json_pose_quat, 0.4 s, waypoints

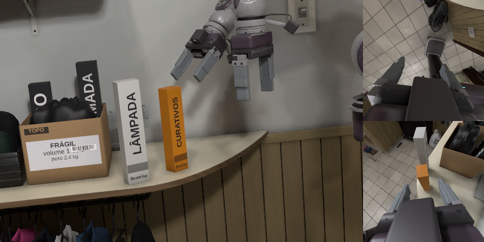R 553 179 234, 16 75 -64, 98 -21 1, 75. L 295 291 221, 0 0 -100, 0 -100 0, 94. Camera -343 1411 449, 59 -78 -21, -81 -58 -9
{"right": {"position": [0.553, 0.179, 0.234], "rotation": [0.264, -0.703, -0.572, -0.330], "gripper": 0.075}, "left": {"position": [0.295, 0.291, 0.221], "rotation": [0.001, 1.000, 0.000, -0.001], "gripper": 0.094}}

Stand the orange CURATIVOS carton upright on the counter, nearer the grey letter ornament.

{"right": {"position": [0.567, 0.253, 0.167], "rotation": [0.260, -0.711, -0.564, -0.331]}, "left": {"position": [0.295, 0.292, 0.221], "rotation": [0.000, 1.000, 0.000, 0.000]}}
